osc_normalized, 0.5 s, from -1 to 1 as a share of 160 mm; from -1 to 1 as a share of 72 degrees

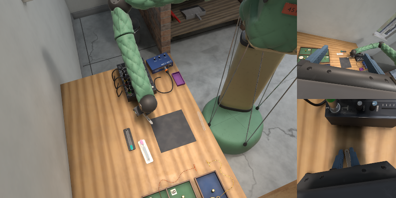R 445 -629 835, -29 -35 -89, -77 63 0, 20. L 738 -24 1432, 7 -94 -32, -94 -17 29, 110. Camera 1013 -342 1896, -51 -21 -83, -27 96 -8

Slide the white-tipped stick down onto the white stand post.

[0.007, 0.001, -0.001, -0.001, 0.001, 0.003, 0.76, 0.000, 0.002, 0.000, 0.000, 0.000, 0.000, -1.00]
